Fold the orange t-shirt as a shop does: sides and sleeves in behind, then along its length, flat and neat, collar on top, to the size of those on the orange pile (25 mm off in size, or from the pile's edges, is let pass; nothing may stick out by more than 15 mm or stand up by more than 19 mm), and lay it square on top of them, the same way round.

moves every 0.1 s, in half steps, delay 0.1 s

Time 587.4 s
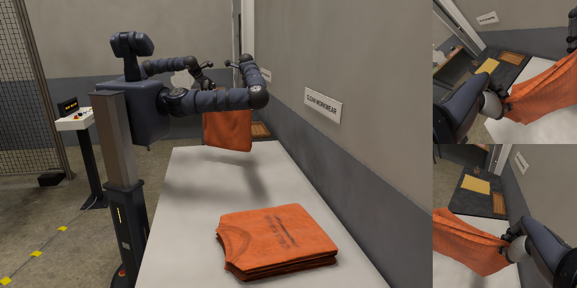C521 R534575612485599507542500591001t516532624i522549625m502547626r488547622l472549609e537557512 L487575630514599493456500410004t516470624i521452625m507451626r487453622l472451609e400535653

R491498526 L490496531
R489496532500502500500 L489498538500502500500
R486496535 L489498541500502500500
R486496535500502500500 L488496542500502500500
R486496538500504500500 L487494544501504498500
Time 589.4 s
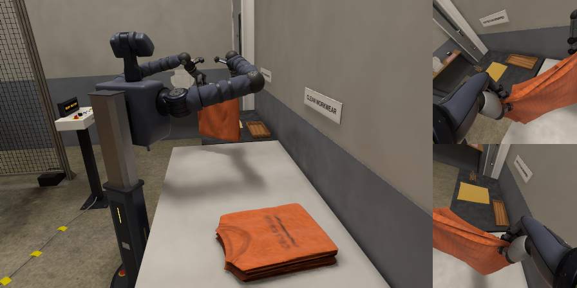C521 R522572647485599508549500587001t515532624i522549625m502547626r488547622l472549609e538547546 L477572669514599491449500414004t516470624i521452625m507451626r487453622l472451609e379541665

hold
B498500505
B493500515
B487500529
R493496499 L491496498 B481499542
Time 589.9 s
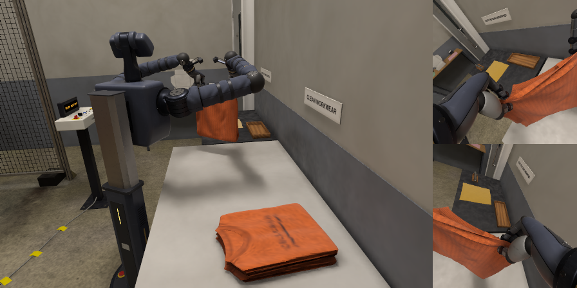C521 R519572649484598508547500588001t516532624i522549625m502547626r488547622l472549609e538547548 L473572670514599492452500412004t516470624i521452625m507451626r487453622l472451609e376541663

B476499553
R491496498 B473498561
B470498567
L498500499 B468498571
B467498572
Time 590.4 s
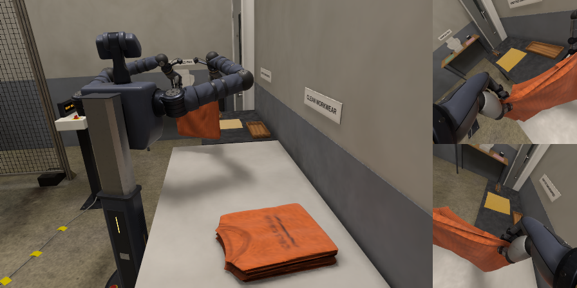C521 R486572660483599504525500597001t516532624i522549625m502547626r488547622l472549609e529547565 L436572670516599495473500404004t515470624i521452625m507451626r487453622l472451609e346541643

R500498497 B468498571
B470498566
B473498560
R504500501 B477499550
L504500501 B482499538
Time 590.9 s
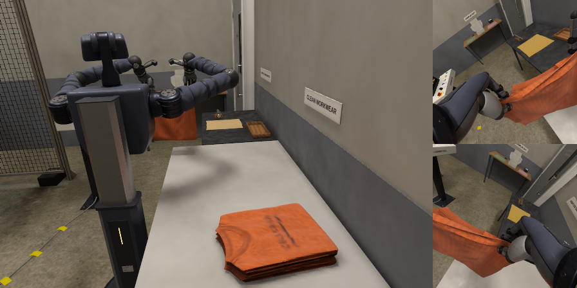C521 R448572662483599500500500600001t517532624i522550625m502547626r488547622l472549609e514547582 L397572659517599500499500400004t515470624i521452625m507451626r487452622l472451609e317542609

R507500501500500500500 L506500502 B487499527
B494500515
R504502501 L503500503 B495500503
B487500498
R503500500 B473500497
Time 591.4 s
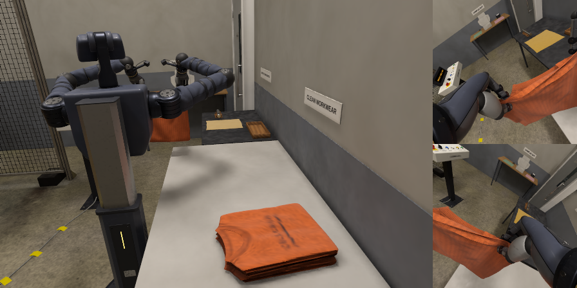C521 R439572660483599499493500600001t517532624i522550625m502547626r488547622l472549609e508547585 L389572654517599501505500400004t514470624i521452625m507450626r487452622l472451609e310541596

B461500495
L500490479 B451500492
B444500491
B440500491
B439501490
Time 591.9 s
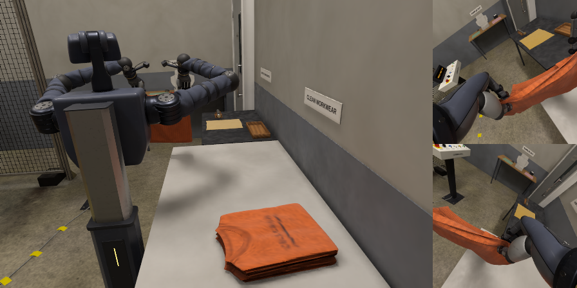C521 R445571633483599499495500600001t517532624i522550625m502547626r488547622l472549609e512547560 L395571628517599501503500400004t514470624i521452625m507450626r487452622l472451609e313541575

B442501491
B449500494
B457500496
B468500495
B480500497
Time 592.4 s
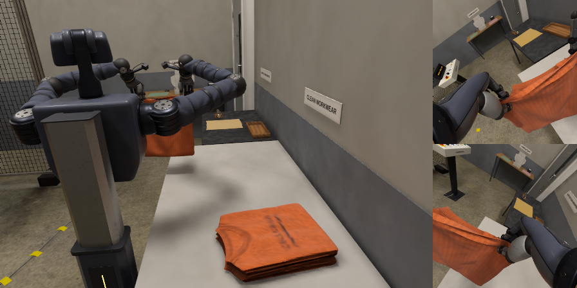C521 R451572605483599500498500600001t517532624i522550625m502547626r488547622l472549609e516547528 L401572601516599500501500400004t514470624i521452625m507450626r487452622l472451609e318541547

B493500499
B500500496
B501500490
B500500482
B500500475
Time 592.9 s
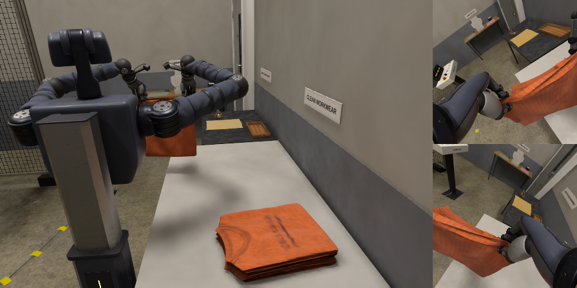C521 R455573600483599500501500600001t517532624i522550625m502547626r488547622l472549609e518547520 L405573598517599499498499400004t514470624i521452625m507451626r487452622l472451609e321541544

R506494490 L503494490 B500500467
B500500460
L503502503 B500500454
B500500449
B500500443
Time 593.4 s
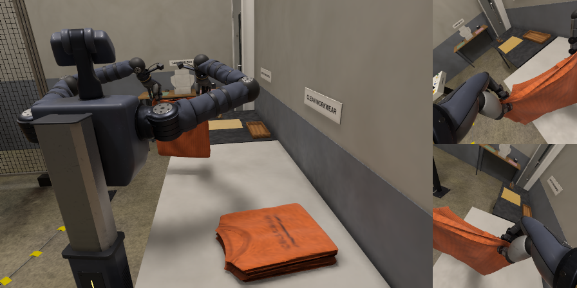C521 R477572589483599503516500599001t516532624i522550625m502547626r488547622l472549609e527547503 L427572594516599497483500402004t515470624i521452625m507451626r487452622l472451609e334541554

B500500437
R502498494 L501498496 B500500433
B500500429
B500500426
L500498500 B500500423
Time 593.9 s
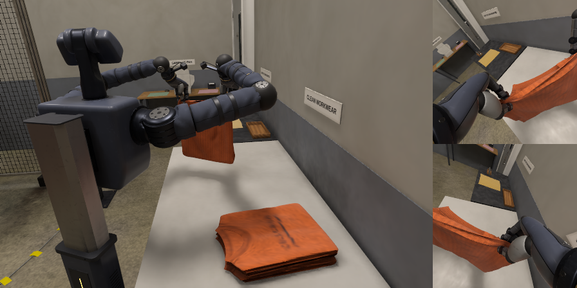C521 R510572564485599507540500592001t516533624i522550625m502547626r488547622l472549609e535547469 L462572582515599493458500409004t516470624i521452625m507451626r487452622l472451609e362541566

B500500421
R500498497500502500500 B500500419
B500500418
B500500418
B500500418
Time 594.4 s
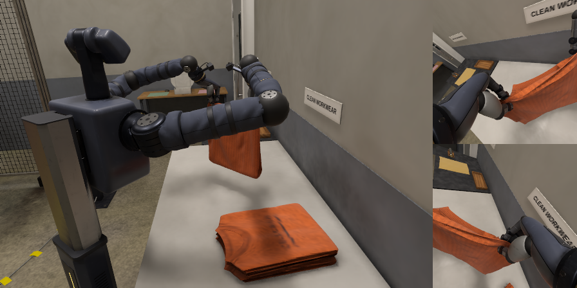C521 R536572529487599511564500577001t515533624i522550625m502547626r488547622l472549609e534547427 L496572559512599489435500424004t516470624i521452625m507451626r487453622l472451609e398541572

B499500419
B499500421
B500500423
B500500426
B500500430
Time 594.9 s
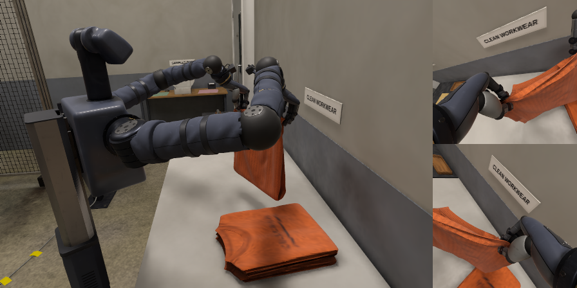C521 R554572478491599515586500551001t515533624i522550625m502547626r488547622l472549609e520547386 L526572520508599486413500450003t517470625i521452625m507451626r487453622l472451609e435541566

B500500434
B500500439
R499498502 B500500444
B500500450
L497500503 B500500456
